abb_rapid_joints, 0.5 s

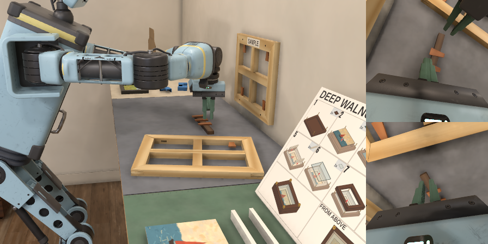R joints 115 29 -89 78 -91 91 153, 590 -175 68, 1 0 -100, -97 25 -1, 12. L joints 97 5 -61 61 -99 74 -36, 622 -64 68, 7 -57 -82, -99 -13 0, 0. Torso joints 419. Base. Camera 246 -1431 459, 19 93 -30, 98 -20 1
T_ROB_R: MoveAbsJ [115.1,29.2,-89.1,78.2,-90.6,90.6,153.4], vmax, fine, tool0;
T_ROB_R: g_MoveTo 12.4;
T_ROB_L: MoveAbsJ [97.1,5.4,-60.9,60.7,-99.4,74.5,-36.0], vmax, fine, tool0;
T_ROB_L: g_MoveTo 0.0;
Set_torso [419.5];
Set_base [0.0,0.0,0.0];

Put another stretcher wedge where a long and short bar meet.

T_ROB_R: MoveAbsJ [115.1,29.3,-89.0,78.2,-90.5,90.5,153.2], vmax, fine, tool0;
T_ROB_L: MoveAbsJ [97.2,5.2,-61.0,60.4,-99.5,74.4,-36.0], vmax, fine, tool0;
Set_base [-4.9,26.6,-0.1];
